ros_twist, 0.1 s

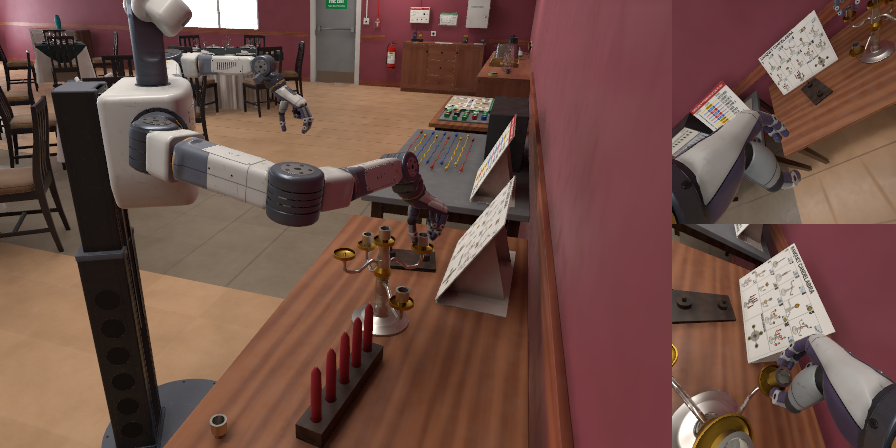R 672 -207 235, 0 -1 -100, 94 34 0, 35, tips 15 22 124, 24 72 126, 7 72 125, -10 40 64, -21 39 57. L 429 399 374, 0 0 -100, -91 42 0, 55, tips 15 -12 125, 24 -82 125, 6 -82 126, -10 -40 66, -21 -39 59. Base. Camera 223 -1291 769, 19 90 -40, 98 -20 2

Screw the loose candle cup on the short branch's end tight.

right_twist: {linear: {x: -0.008, y: -0.001, z: 0.000}, angular: {x: -0.02, y: 0.03, z: 1.36}}
right_gripper: {position: 0.035}
right_thumb: {thumb_x: 0.000, thumb_y: 0.000, thumb_z: 0.000}
right_index: {index_x: 0.000, index_y: 0.000, index_z: 0.000}
right_middle: {middle_x: 0.000, middle_y: 0.000, middle_z: 0.000}
right_ring: {ring_x: 0.000, ring_y: -0.002, ring_z: 0.011}
right_little: {little_x: 0.000, little_y: 0.000, little_z: 0.000}
left_twist: {linear: {x: 0.000, y: 0.000, z: 0.000}, angular: {x: 0.00, y: 0.00, z: 0.00}}
left_gripper: {position: 0.055}
left_thumb: {thumb_x: 0.000, thumb_y: 0.000, thumb_z: 0.000}
left_index: {index_x: 0.000, index_y: 0.000, index_z: 0.000}
left_middle: {middle_x: 0.000, middle_y: 0.000, middle_z: 0.000}
left_ring: {ring_x: 0.000, ring_y: 0.000, ring_z: 0.000}
left_little: {little_x: 0.000, little_y: 0.000, little_z: 0.000}
cmd_vel: {linear: {x: 0.000, y: 0.000}, angular: {z: 0.00}}
